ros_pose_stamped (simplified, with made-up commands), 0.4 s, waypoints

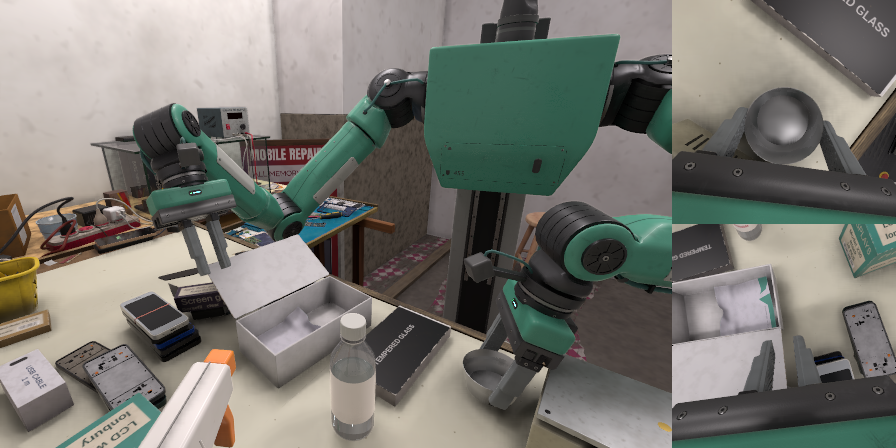R 591 -385 147, 18 42 -89, 92 -38 0, 22. L 523 18 29, 5 -29 -96, -99 -16 0, 77. Camera 934 -33 376, -86 -38 -35, -40 92 -2
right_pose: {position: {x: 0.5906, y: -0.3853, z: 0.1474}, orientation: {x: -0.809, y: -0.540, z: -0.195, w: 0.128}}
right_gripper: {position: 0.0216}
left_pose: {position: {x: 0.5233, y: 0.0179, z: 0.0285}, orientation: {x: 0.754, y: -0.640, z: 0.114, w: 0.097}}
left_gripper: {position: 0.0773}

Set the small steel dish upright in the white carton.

right_pose: {position: {x: 0.5905, y: -0.3851, z: 0.1477}, orientation: {x: -0.809, y: -0.539, z: -0.196, w: 0.128}}
left_pose: {position: {x: 0.5260, y: -0.0301, z: 0.0817}, orientation: {x: 0.754, y: -0.639, z: 0.116, w: 0.097}}
left_gripper: {position: 0.0673}
